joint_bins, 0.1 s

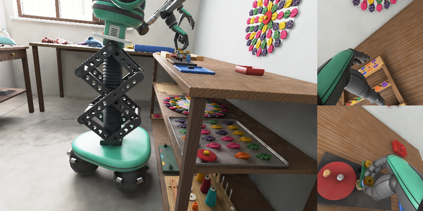R joints 107 6 -106 116 62 -94 127, 378 73 895, 0 0 -100, 97 -26 0, 19, tips 14 30 124, 24 62 125, 7 65 125, -10 44 55, -22 42 50. L joints 30 59 13 117 61 -99 16, 468 394 1050, 0 0 -100, -100 0 0, 96, tips 15 12 123, 21 -106 124, 4 -106 125, -13 -107 122, -28 -104 102. Torso joints 232. Base. Camera 119 -1169 916, 12 94 -31, 99 -10 9

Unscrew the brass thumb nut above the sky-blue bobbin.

129 130 127 130 125 133 120 55 128 127 128 128 129 128 128 129 128 128 128 128 128 128 128 127 128 129 127 128 128 127 255 128 128 128 128 128 128 128 128 128 128 128 128 128 128 128 128 128 128 128
